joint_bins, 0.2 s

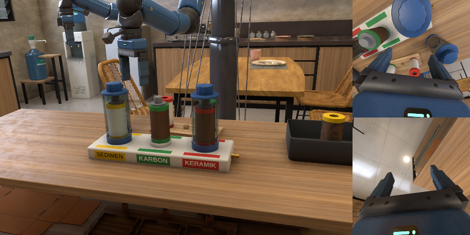R joints -7 35 79 0 -114 7, 620 -149 294, 0 0 -100, 0 100 0, 94. L joints 34 24 84 1 -108 163, 492 490 218, 0 -1 -100, 29 -96 1, 94. Torso joints 830. Base. Camera 732 1419 409, -35 -88 -32, -92 39 -4

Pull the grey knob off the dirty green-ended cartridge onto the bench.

128 128 128 128 128 128 255 145 139 111 127 134 127 255 128 128 128 128
